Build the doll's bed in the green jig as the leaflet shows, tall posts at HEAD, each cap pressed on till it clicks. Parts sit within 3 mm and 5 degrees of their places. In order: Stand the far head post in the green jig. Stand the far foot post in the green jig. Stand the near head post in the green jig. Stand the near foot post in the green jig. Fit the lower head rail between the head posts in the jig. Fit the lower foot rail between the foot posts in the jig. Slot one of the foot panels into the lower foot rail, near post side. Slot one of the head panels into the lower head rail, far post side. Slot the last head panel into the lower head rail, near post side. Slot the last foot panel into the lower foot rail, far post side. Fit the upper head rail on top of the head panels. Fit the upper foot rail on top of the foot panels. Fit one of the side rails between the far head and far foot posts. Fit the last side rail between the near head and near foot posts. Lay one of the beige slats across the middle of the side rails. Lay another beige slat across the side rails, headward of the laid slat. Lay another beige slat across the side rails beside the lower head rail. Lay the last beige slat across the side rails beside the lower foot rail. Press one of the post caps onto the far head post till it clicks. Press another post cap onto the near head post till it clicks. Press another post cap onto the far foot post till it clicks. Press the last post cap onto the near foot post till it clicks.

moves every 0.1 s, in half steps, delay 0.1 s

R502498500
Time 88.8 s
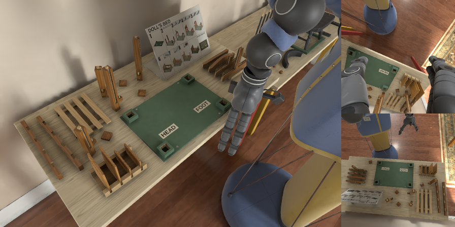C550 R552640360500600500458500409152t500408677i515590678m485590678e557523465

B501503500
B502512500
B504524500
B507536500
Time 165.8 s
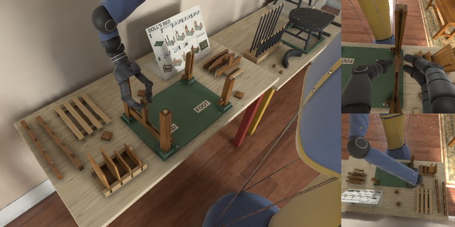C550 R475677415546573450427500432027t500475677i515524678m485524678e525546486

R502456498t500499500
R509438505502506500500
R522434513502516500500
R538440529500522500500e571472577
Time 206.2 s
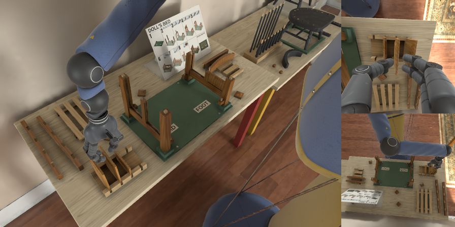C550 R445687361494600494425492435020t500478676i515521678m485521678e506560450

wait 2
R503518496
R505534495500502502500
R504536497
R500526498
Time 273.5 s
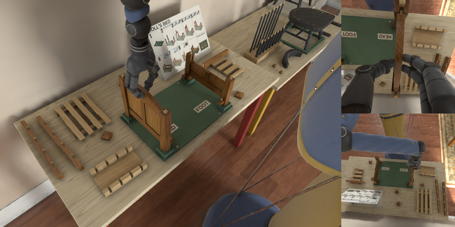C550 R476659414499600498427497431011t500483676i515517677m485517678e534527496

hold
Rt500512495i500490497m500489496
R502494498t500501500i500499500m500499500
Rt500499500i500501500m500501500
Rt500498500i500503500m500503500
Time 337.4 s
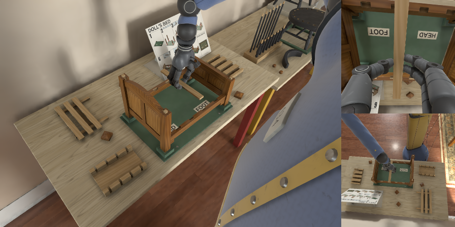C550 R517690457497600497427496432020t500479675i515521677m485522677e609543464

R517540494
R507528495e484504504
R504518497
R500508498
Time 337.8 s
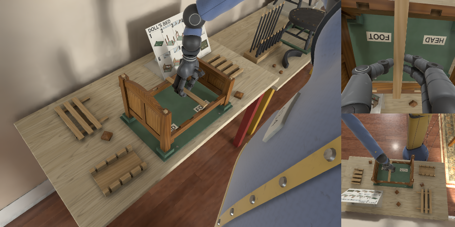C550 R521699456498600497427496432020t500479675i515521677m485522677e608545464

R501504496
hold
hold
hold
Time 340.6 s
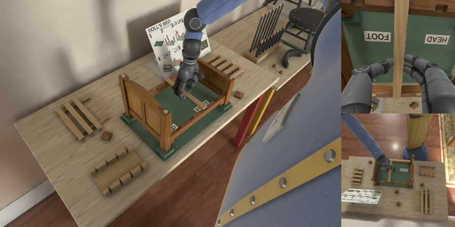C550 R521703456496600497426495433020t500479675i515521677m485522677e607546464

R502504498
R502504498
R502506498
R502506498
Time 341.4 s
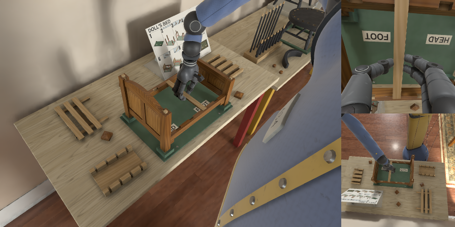C550 R521706456496600497426495433020t500479675i515521677m485522677e606547464

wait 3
Rt500515495i500487496m500487496
Rt500506498i500495498m500495498
Rt500499500i500501500m500501500
R499496496t500498500i500502500m500502500
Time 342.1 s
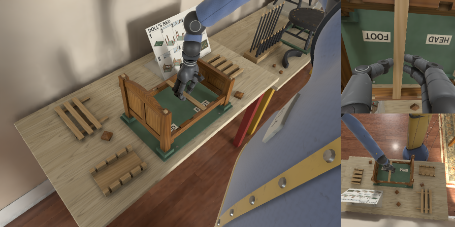C550 R521706456496600497426495433021t500478675i515522677m485522677e606547464

Rt500497500i500503500m500503500
hold
hold
Rt500498500i500502500m500501500
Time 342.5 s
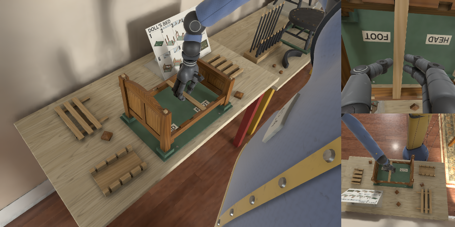C550 R521706456496600497426495433028t500475676i515525677m485525677e606547464

R502494498t500497501i500502501m500502501
R500476498t500497501i500502501
R496454499t500496501i500503501m500503501
R478444505
R455448510i500502500m500502500
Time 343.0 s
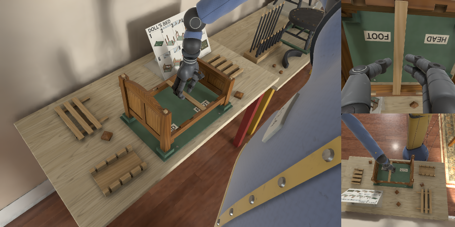C550 R520701457496600497426495433033t500471677i515527678m485527678e608545464

R426462520
R404478525
R395492528e402510519
R395500528
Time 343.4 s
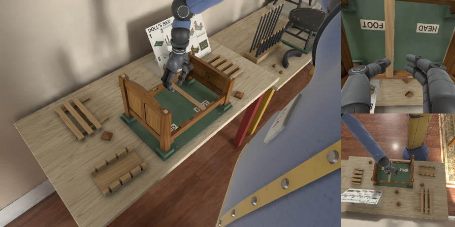C550 R506693461496600497426495432037t500470677i515529678m485529678e599546466

R395500530
R399502527
R398504525e395516502
R396506522e393516498
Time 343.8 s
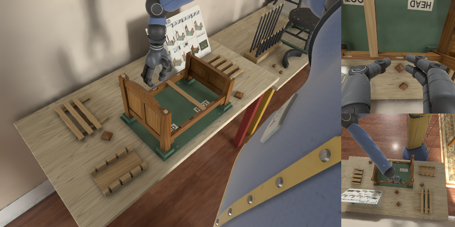C550 R483694467497600496426495433037t500470677i515529678m485529678e577548468

R393506516e392518494
R392510508e392522488
R393510500
R394512494
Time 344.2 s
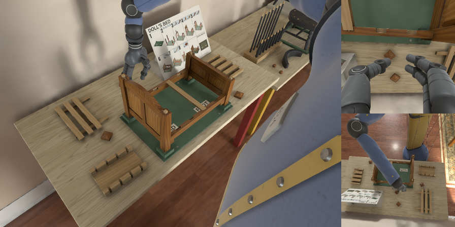C550 R459697471497600496426495432037t500470677i515529678m485529678e554552467

R397516483
R400518473
R402520462e395526465
R405522452
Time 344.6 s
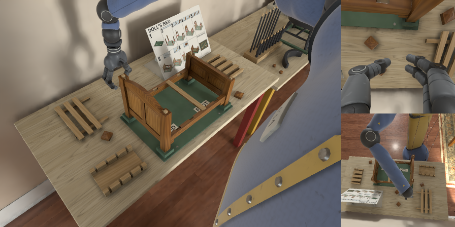C550 R439701469497600496426495432037t500470677i515529678m485529678e532557461

R410522443502498500500
R415524439
R419526436
R421526438
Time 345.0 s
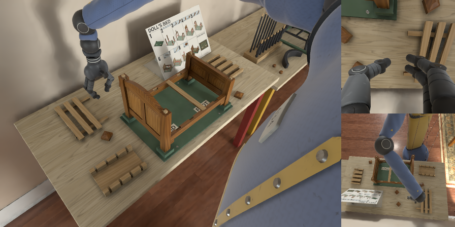C550 R416707457498600496427496432037t500470677i515529678m485529678e512563452

R432524446e425530449
R448522456
R464516470
R479514479
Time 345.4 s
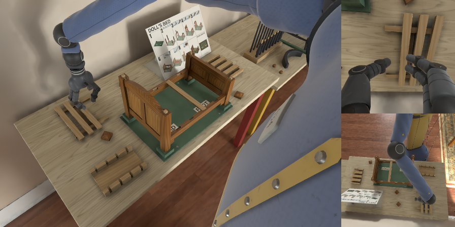C550 R401714445498600497427496432037t500470677i515529678m485529678e497569442

R490508489
R497504494
R499500496
hold
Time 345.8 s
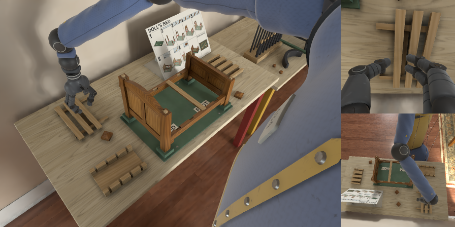C550 R398716443497600497427496432037t500470677i515529678m485529678e493571439

hold
hold
hold
R506516501
R509534505
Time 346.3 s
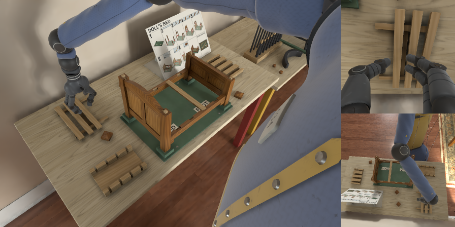C550 R398717442497600497427496432037t500470677i515529678m485529678e493571439

R508538503
R504528501t500501500
R502516500t500504499i500497499m500497499
R502508498t500503500i500497500m500497500
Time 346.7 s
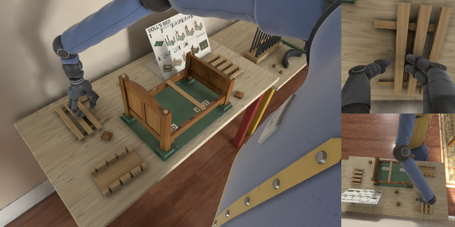C550 R399724444497600497427496432037t500470677i515529678m485529678e492576437

R502504498502500502500t500504499i500497500m500497500
R502506498t500511497i500491498m500491498
R502504498t500519493i500486496m500486496
R502504498t500497501i500501501m500501501
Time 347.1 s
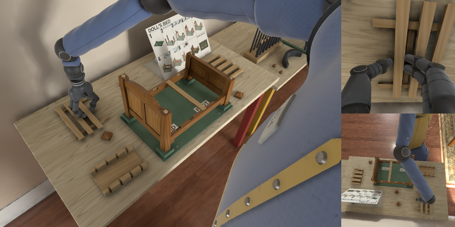C550 R399727444497600497427496432025t500476675i515524677m485524677e493578436

Rt500494502
Rt500504499i500497499m500496499
Rt500515495i500490497m500489497
Rt500522491i500484494m500484494
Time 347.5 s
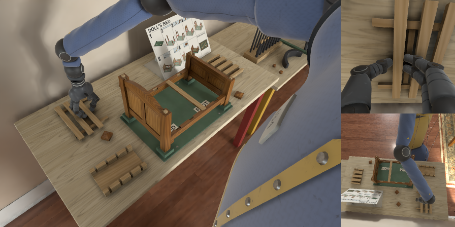C550 R399727444496600497427495432025t500476676i515523677m485523677e492578436

Ri500485495
R499488496i500485495m500484495
R499472496
R502448498e502472512
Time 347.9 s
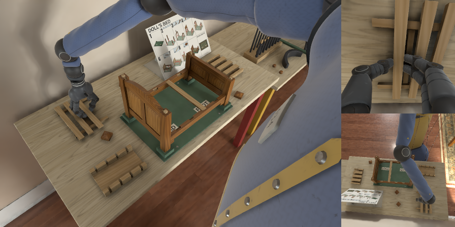C550 R399727444497600497427496432020t500479675i515521677m485521677e492578436

R504426497i500485495e505456520
R502408498
R502394498
R504388497
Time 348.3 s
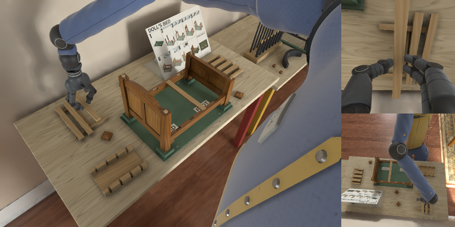C550 R399710444496600498427496432020t500478675i515521677m485521677e496568442

R506388499
R510390501e513442521
R514390502e515440520
R521390503e523442521
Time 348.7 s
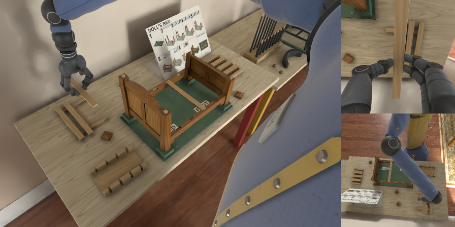C550 R400686444496600498427496432020t500478675i515521677m485521677e502555449

R529392508
R540396513
R553406517
R568420523
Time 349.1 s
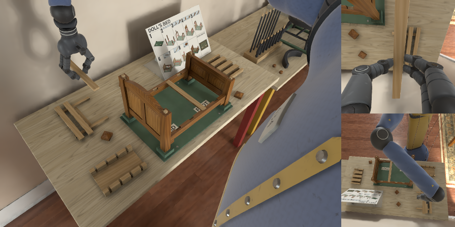C550 R407664447496600498427496432020t500478675i515521677m485521677e512542456

R580438528
R593458532e582478527
R601480533
R603492529
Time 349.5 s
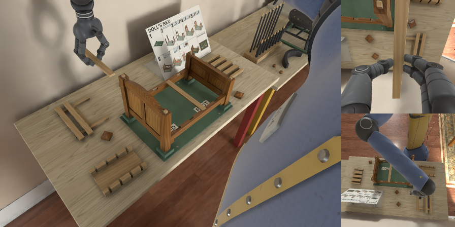C550 R425653454496600498427496432020t500478675i515521677m485521677e530535463

R606498520
R607500512
R609500502e598500511
R608502492e596502510
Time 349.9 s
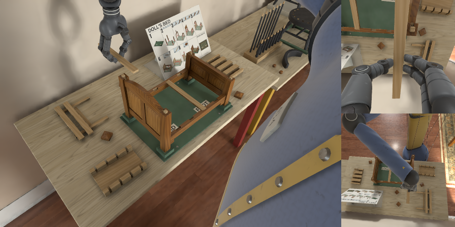C550 R448653459496600498427496432020t500478675i515521677m485521677e553535468

R607504482e595504504
R606508474
R602510466
R600514461
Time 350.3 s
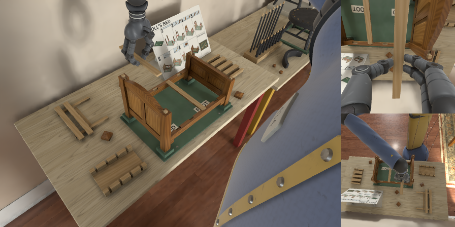C550 R472655456496600498427496432020t500478675i515521677m485521677e575535469

R597520455
R591532456
R586548460
R574564466
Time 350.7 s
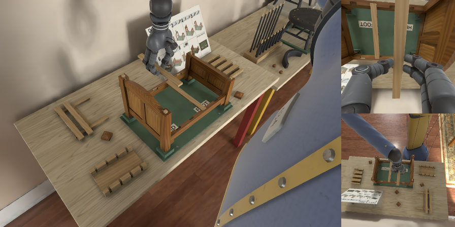C550 R490660448496600498427496432020t500478675i515521677m485521677e594538467

R559580472e529510494
R544590478
R528594486
R517590490
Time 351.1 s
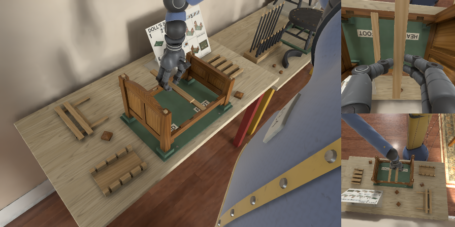C550 R504680442497600498427496432020t500478675i515521677m485521677e600541466

R507578495
R504562497
R502548498
R501532496
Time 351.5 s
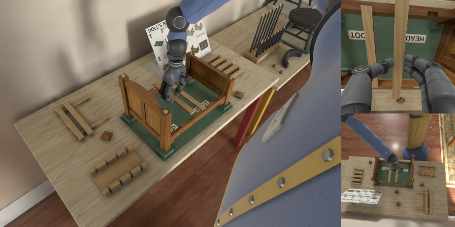C550 R506697442497600497427496432020t500478675i515521677m485521677e595547467

R501522496
R502514498
R500508498
hold
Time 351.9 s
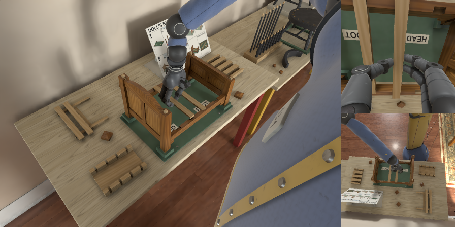C550 R506702442497600497427496432020t500478675i515521677m485521677e592549467

hold
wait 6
R502500498
R502504498
R502506498e488498502
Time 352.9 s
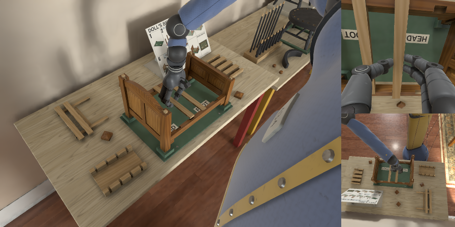C550 R506703442497600497427496432020t500478675i515521677m485521677e592549467

R502506498e492500501
R499506496e494502501
R501506496e494508499
R500506498t500519493m500484494e496504501
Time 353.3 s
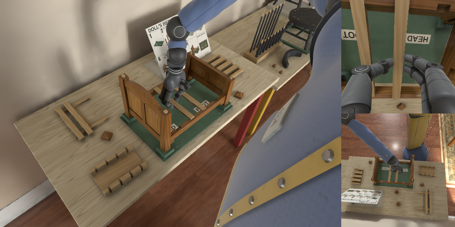C550 R506705442497600497427496432020t500478675i515521677m485521677e590549467

R502508498
hold
R502496498
R502496498
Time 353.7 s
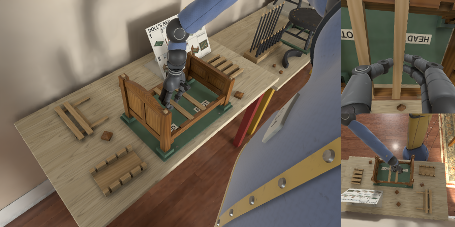C550 R506706442497600497427496432020t500478675i515521677m485521677e590550467

hold
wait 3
R499494496t500515494i500489496m500488495
Rt500505499i500496499m500496499
Rt500499500i500501500m500501500
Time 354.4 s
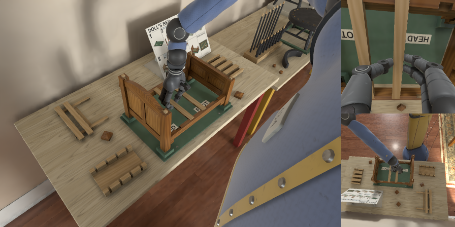C550 R506706442497600497427496432020t500478675i515521677m485521677e590550467

Rt500498500i500502500m500502500
Rt500497500i500503500m500503500
Ri500503500m500503500
hold
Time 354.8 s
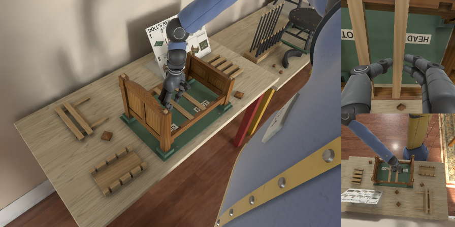C550 R506706442497600497427496432027t500474676i515524677m485525677e590550467

Rt500498500i500502500m500502500
R502494498t500497500i500502500m500502500
R502476498i500502501
R496458501t500497501i500503501m500503501
R476452513
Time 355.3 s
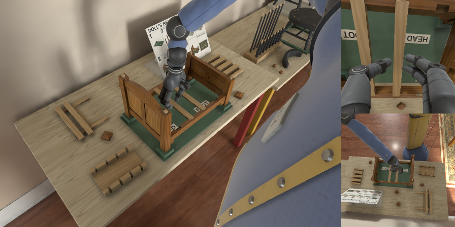C550 R506703442497600497427496432033t500471676i515527678m485527677e591549467

R453456526t500498500
R429466540m500501500
R414476550i500501500e430496507
R408482554
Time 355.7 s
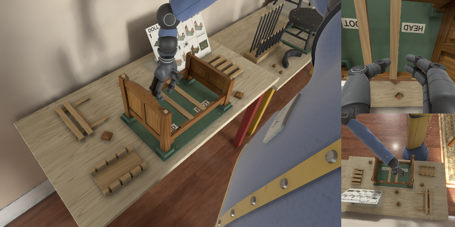C550 R494695449496600497427495432037t500469676i515529678m485529678e587547468

R410484554
R412488552500498500500
R410490550e413504499
R405492543e405504496
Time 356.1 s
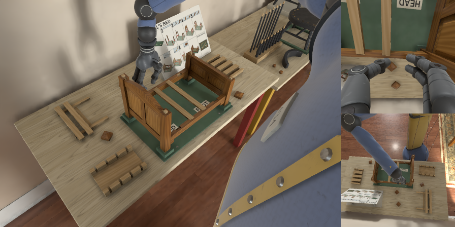C550 R474693461497600496427495431038t500469676i515529678m485529678e571548468

R402492535e404508492
R398494524e401514487
R396494510e397514483
R397496495
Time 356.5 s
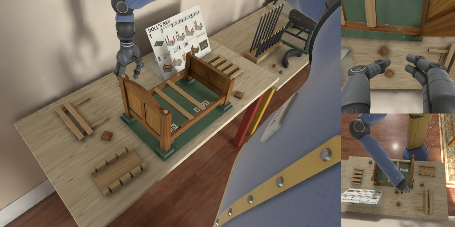C550 R451692468497600496428495431038t500469676i515529678m485529678e550548467

R395496484
R399498469
R403500456
R408502448e404516464
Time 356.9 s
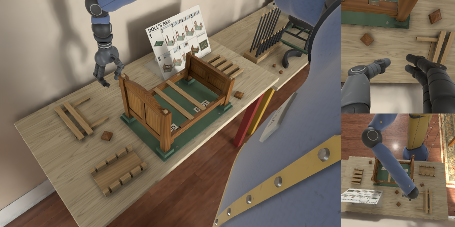C550 R429693464497600496428495431038t500469676i515529678m485529678e529551461

R411502439
R415502435
R416504432
R419512434
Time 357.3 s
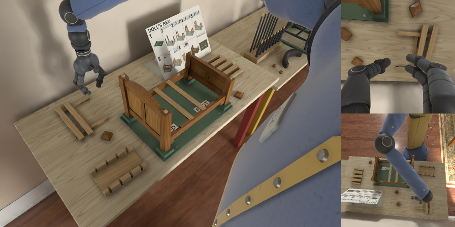C550 R409694451497600497428496431038t500469676i515529678m485529678e511554454

R421524436e412528443
R430544445
R443560453
R468568468
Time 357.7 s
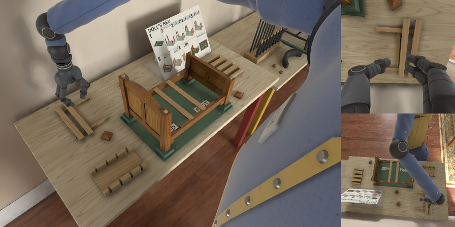C550 R394700439497600497428496431038t500469676i515530678m485529678e493560442

R484560484
R495546495
R499530496
R501518496
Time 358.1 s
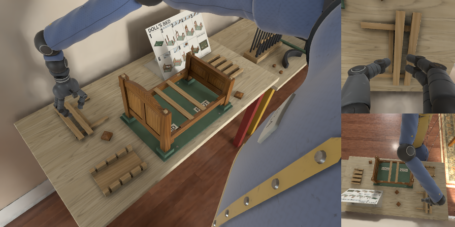C550 R389714435497600497427496431038t500469676i515530678m485529678e486570434

R502508498
hold
hold
hold
hold
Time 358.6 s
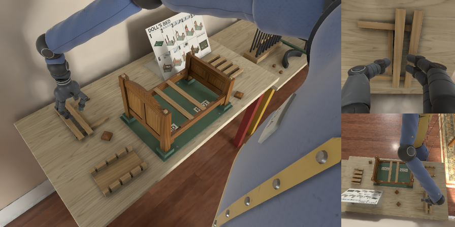C550 R389717434497600497428495431038t500469676i515530678m485529678e485572433

hold
R506514501
R508532503500502500500
R508536501
R504528501t500502500i500497500m500498500
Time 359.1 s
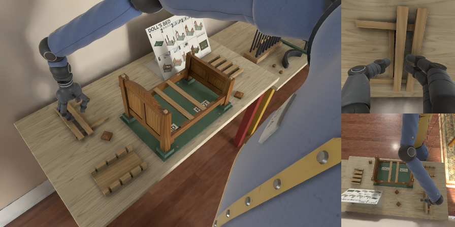C550 R390722435497600497427495432038t500469676i515530678m485529678e485574432

R504516499502500500500t500504499i500496499m500496499
R503508496t500503500i500497500m500497500
R501504496t500503499i500497499m500497499
R502506498t500505499i500496499m500496499
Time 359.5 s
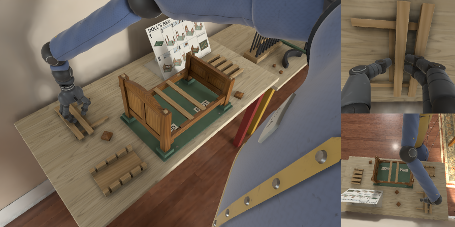C550 R390726435497600497427496432031t500472676i515526678m485526678e485578430

R502506498t500506499i500495499m500495499
R500504498t500499501i500500501m500500501e486506486
Ri500502501
Rm500502501
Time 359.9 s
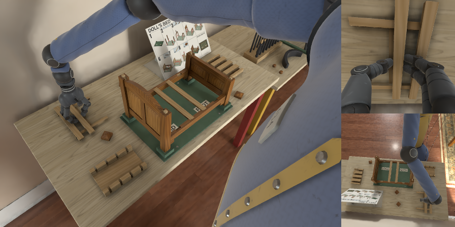C550 R390727435497600497427496432026t500475676i515524678m485524678e484578429

R504498497t500498501
Rt500504501i500496500m500495500
hold
Rt500505500i500495500m500495500
Rt500501500i500500501m500499500
